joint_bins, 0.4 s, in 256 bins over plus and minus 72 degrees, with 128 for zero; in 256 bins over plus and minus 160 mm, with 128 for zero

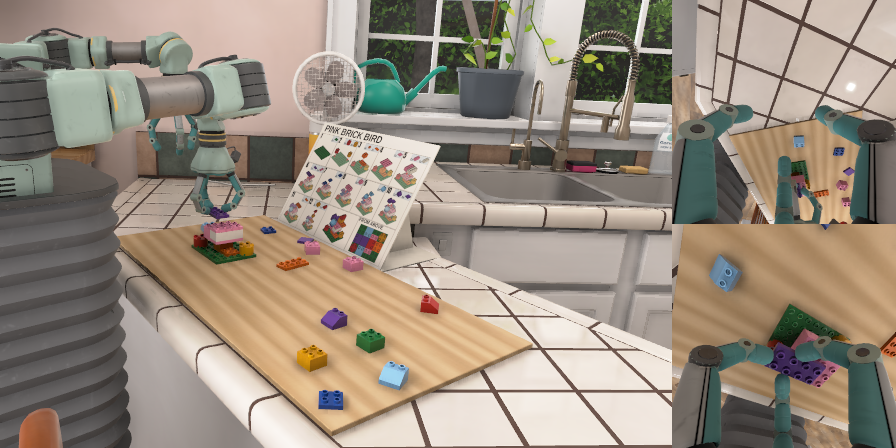R joints 95 -5 -104 73 -110 95 -37, 500 97 89, -1 -3 -100, -9 -100 3, 31, tips 0 -21 131, 21 10 133, -23 11 132. L joints 104 51 -99 81 -120 114 5, 549 370 194, 0 0 -100, 98 22 0, 80, tips 0 48 146, 42 -23 146, -42 -24 146. Torso joints 351. Base. Camera -137 -999 442, 65 70 -28, 74 -67 5

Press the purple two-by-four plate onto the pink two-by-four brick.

127 128 128 128 127 127 129 29 128 128 128 128 128 128 128 128 128 128 128 128 128 128 128 128 144 128 128 128 128 128 128 128 128 128 128 128 128 128
